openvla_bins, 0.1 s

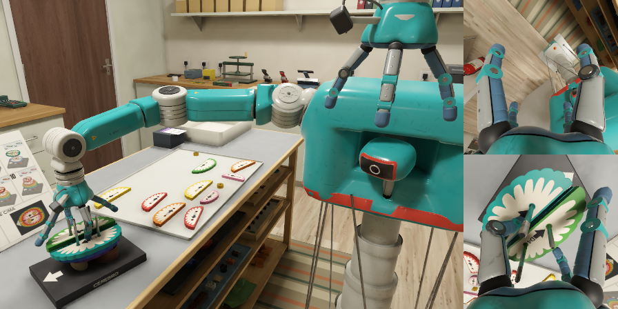R -367 178 800, -1 94 35, -76 -23 61, 66, tips 0 -39 123, 90 0 114, 0 39 123, -96 0 109. L 207 -64 445, -1 94 35, -89 -17 42, 126, tips 0 73 123, 73 0 123, 0 -73 123, -73 0 123. Base. Camera 550, 1 -94 -35

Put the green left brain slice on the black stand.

128 118 124 128 128 128 132 128 128 128 128 128 128 128 128 128 128 128 128 128 128 128 128 128 128 255 128 128 128 128 128 128 128 128 128 128 128 128 128 128 128
